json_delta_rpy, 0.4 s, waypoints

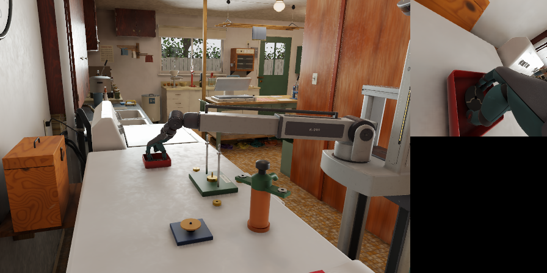R 904 -186 960, -5 -6 -100, 82 -57 -1, 54, tips 14 11 122, 24 80 123, 6 80 123, -8 28 65, -17 30 56. Base. Camera 919 1143 1414, -18 -95 -25, -98 18 2

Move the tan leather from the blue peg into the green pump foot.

{"arm": {"position": {"x": 0.2, "y": 2.2, "z": 37.6}, "rotation": {"roll": 0.0, "pitch": 0.0, "yaw": -0.5}, "grip": 0.72, "thumb": {"thumb_x": 1.0, "thumb_y": -6.1, "thumb_z": 0.0}, "index": {"index_x": -0.5, "index_y": 8.7, "index_z": 0.1}, "middle": {"middle_x": 0.0, "middle_y": 8.3, "middle_z": 0.0}, "ring": {"ring_x": -1.0, "ring_y": 2.0, "ring_z": 9.5}, "little": {"little_x": -1.2, "little_y": 1.8, "little_z": 12.3}}, "base": {"forward": -0.3, "left": -0.1, "turn_left": 0.0}}
